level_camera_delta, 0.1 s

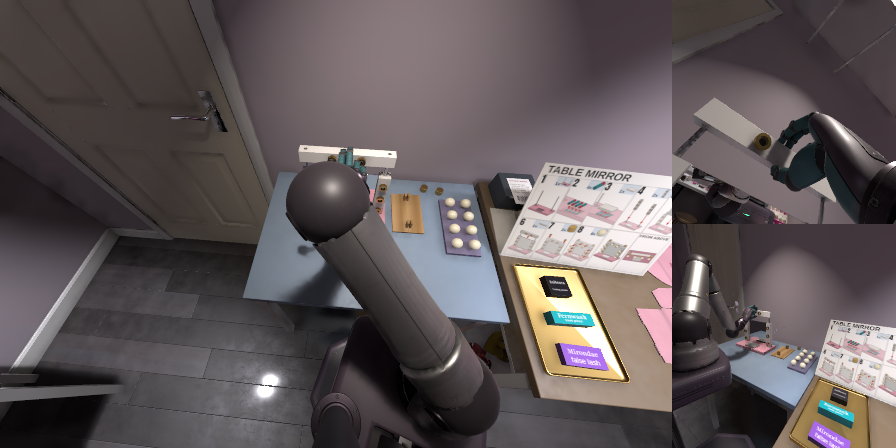R 30 475 505, 11 10 99, 0 -99 10, 30, tips 15 23 124, 23 68 125, 6 68 125, -10 43 56, -22 42 51. Base. Camera 745, 0 85 53, 100 0 0

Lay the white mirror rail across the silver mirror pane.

R500506501500500500485t503534488i498483495m499482493r500499500l500500500
